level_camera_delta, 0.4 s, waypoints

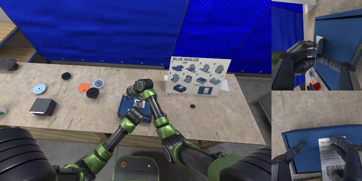R -13 795 433, 3 100 8, 98 -1 -19, 70, tips 0 -43 145, 12 43 147, -12 44 146. L 22 769 370, 13 56 81, -9 83 -56, 0, tips 0 7 129, 12 -7 130, -12 -7 130. Base. Head 3 57. Camera 1793, 0 84 54, 100 0 0

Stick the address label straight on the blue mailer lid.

R502517498499500499501t500499500i500501500m500498501 L500500500500500500501t500496498i500504498m500503498 B500500500
